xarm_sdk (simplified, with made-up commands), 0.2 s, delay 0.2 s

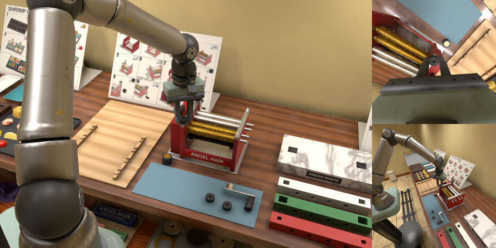R 543 -63 160, 0 0 -100, -64 77 0, 25. Base. Camera -286 -372 777, 76 28 -59, 35 -94 2
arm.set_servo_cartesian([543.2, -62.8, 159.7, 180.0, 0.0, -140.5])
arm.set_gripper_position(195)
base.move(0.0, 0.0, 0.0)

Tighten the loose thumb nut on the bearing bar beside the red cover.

arm.set_servo_cartesian([542.9, -62.8, 160.9, 180.0, 0.1, -168.5])
arm.set_gripper_position(272)
